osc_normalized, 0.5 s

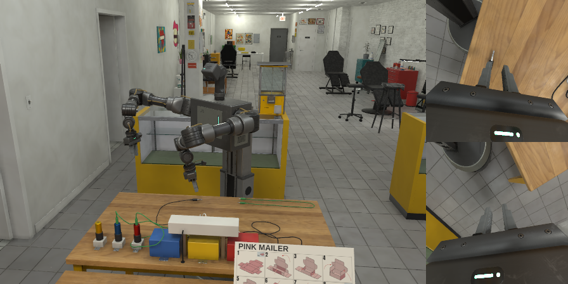R 420 -387 203, -5 13 -99, 94 34 0, 23. L 303 72 84, -20 16 -97, 63 77 0, 23. Base. Camera 1512 1494 943, -66 -70 -30, -73 69 0

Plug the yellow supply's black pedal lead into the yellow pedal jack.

[0.000, 0.000, 0.000, 0.000, 0.000, 0.000, 0.58, -0.027, -0.068, -0.026, 0.001, 0.004, -0.099, 0.58, 0.000, 0.000, 0.000]
